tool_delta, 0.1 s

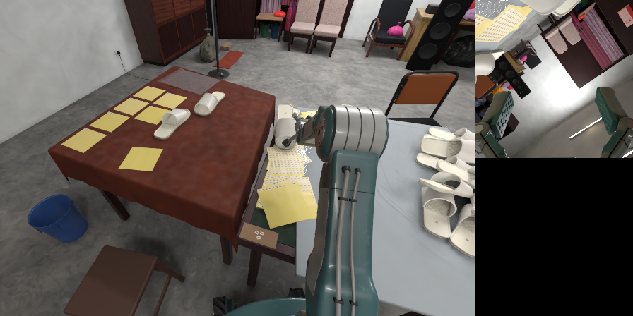R 268 546 748, 16 37 92, -76 -54 35, 70. Base. Head -6 46. Camera 1484, 0 72 70, 100 0 0

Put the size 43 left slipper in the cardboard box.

R500520539489484477500
